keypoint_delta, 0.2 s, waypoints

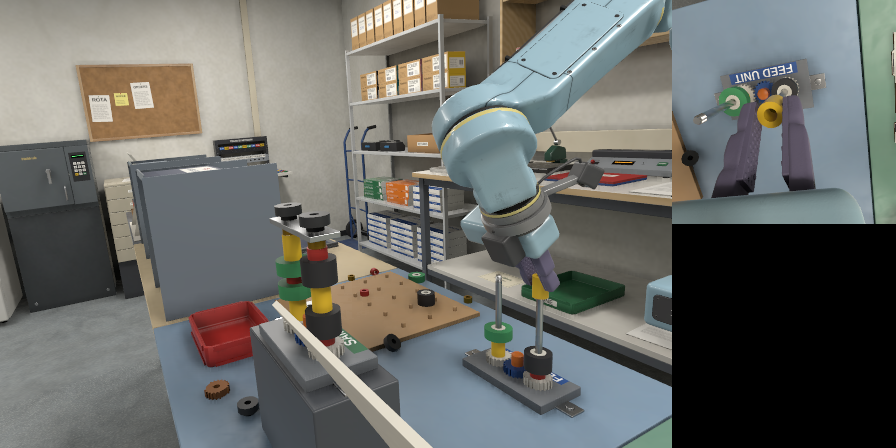R 227 191 490, 44 87 22, 45 0 -89, 17. Camera 344, -2 22 98, 100 8 0

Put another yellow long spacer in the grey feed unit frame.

R501564499505500487491500517
